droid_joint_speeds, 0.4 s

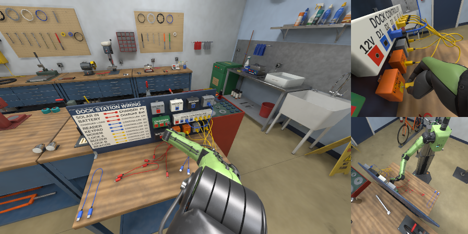R joints 5 47 73 -79 158, 413 -662 96, 53 -47 -70, -79 -58 -20, 0, tips 8 40 122, 16 60 125, 7 45 63, -10 43 56. Torso joints 859. Base. Head -60 36. Camera 91 -75 751, 41 -70 -58, -86 -50 0

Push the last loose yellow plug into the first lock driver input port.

[0.08, -0.03, -0.03, -0.12, 0.07, 1.00, 0.000, -0.009, 0.010, -0.004, 0.008, 0.009, 0.000, 0.000, 0.000, 0.000, 0.000, 0.000, 0.000, 0.000, 0.000, 0.000, 0.00, 0.00]
